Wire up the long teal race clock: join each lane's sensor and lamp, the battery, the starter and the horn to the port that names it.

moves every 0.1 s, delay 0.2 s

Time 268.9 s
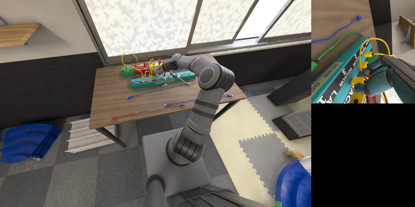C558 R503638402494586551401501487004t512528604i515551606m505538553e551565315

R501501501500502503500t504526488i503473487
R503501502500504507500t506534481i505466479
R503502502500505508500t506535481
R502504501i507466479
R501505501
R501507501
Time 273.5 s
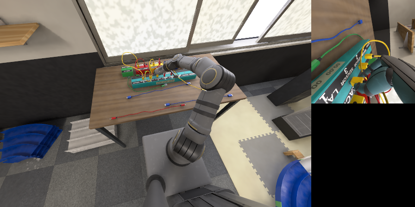C558 R503639402488585551402498480004t512528605i513552605m506537556e553568316

R501500500t505535481i507467481m500500498
R501502500t505535480i507467480
R501504500t505535480m500501498
R501506500
R502508501
R502510501
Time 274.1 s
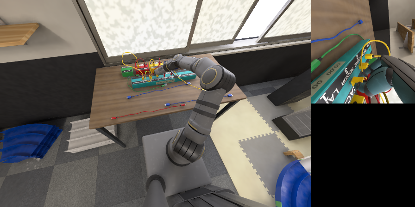C558 R503639402488585551402498480002t512530604i513551605m506538553e554568316

R502511501
R502512501
R502514501
R502515502
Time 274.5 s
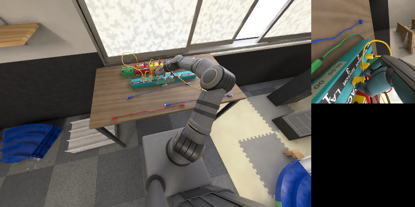C558 R503640402488585552402498480002t510531604i513552605m506538553e554568317

R501516502
R501514502
hold
hold
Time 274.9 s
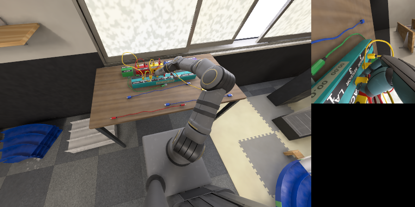C558 R504642402488584552402498480001t507532603i513553605m506538553e554569317

hold
R501512502
R501513502
R501514502
R501514502
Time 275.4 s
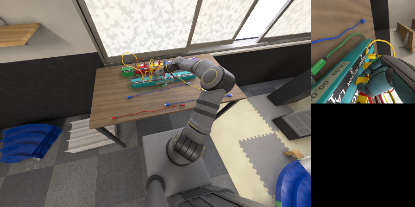C558 R504642402487584552402498480001t507532603i513553605m506538553e555569318

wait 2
R501507501499500500500t508526488i506472487
R500501501t503509497i502490497
R499497501t500499500i500501500
R499494501499499499500t500499500i500501500
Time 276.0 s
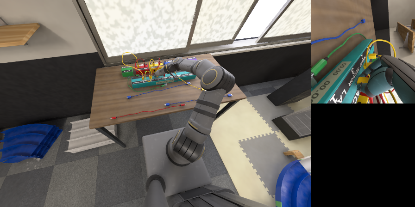C558 R504643402487584552402497480001t506532603i513553605m506538553e555570318

R498492501t500499500i500501500
R498490501499499499500t500499500i500502500
Rt501495500i500504500m500500501
Rt504493500m500499505
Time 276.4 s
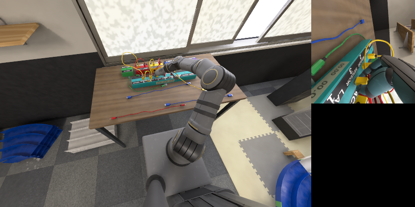C558 R504641401487585551402498480006t506529603i513555606m506538552e555569316

Rt505494501i500501500
Rt504497501i500498500m500500505
Rm500500505
Rm500500502
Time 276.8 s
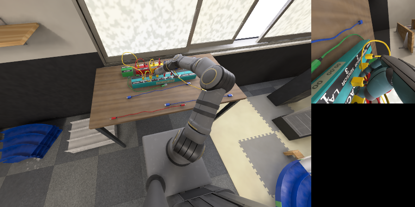C558 R503639401487585551402498479013t510523604i513558606m506537556e554568316

Rt501501500m499500502
R501499500501500500500t501503500i500496500m499500502
Rt501505500i500494500
Ri500494500
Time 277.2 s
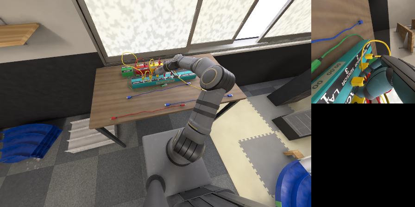C558 R503639401487585551402498479012t512522604i513556606m505537560e554568316

Rt501505500i501493500
Rt500501500i500497499
Rt501507498i502491497
R500500501t501513496i502485495m500500497
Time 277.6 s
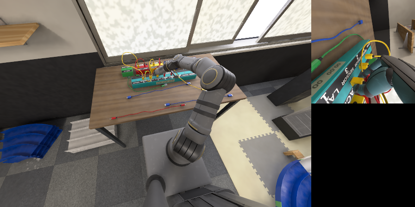C558 R503639401487585552402498479006t513526605i513551607m505537562e554568316

Rt502517495i503482494
hold
Rm500500497
Rt501516495
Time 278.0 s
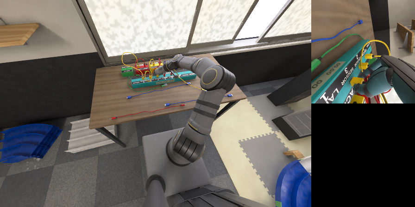C558 R503639402487585552402498479005t513527605i513550606m505537560e554568316

Rm500500497
hold
Rm500500498
hold
Rm500500498
hold
R501501500m500500498
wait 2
